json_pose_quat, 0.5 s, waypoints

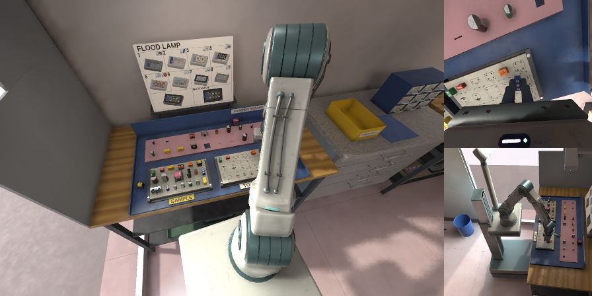R 423 -211 888, 0 1 -100, -34 -94 -1, 12. Base. Head -18 51. Camera -4 126 1531, 60 -19 -78, -31 -95 0
{"arm": {"position": [0.423, -0.211, 0.888], "rotation": [0.004, -0.985, 0.173, 0.001], "gripper": 0.012}, "base": [0.000, 0.000, 0.000], "head": [-0.312, 0.890]}

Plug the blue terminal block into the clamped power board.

{"arm": {"position": [0.394, -0.230, 0.859], "rotation": [0.000, -0.999, 0.044, 0.004], "gripper": 0.000}, "head": [-0.310, 0.890]}
